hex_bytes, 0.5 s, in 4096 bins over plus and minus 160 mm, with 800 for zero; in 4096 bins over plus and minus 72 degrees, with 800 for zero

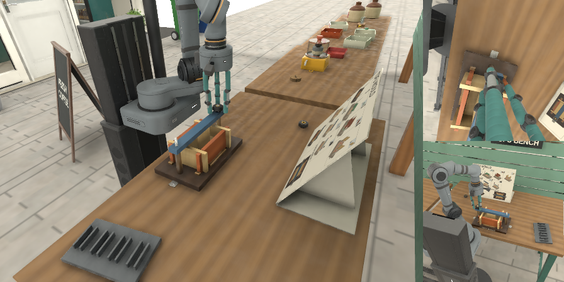R 5 410 805, 0 100 -1, 88 0 48, 45. Base. Camera 546, -2 56 83, 100 4 0

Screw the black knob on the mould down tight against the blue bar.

8008008008017FA1FBA5D800800800
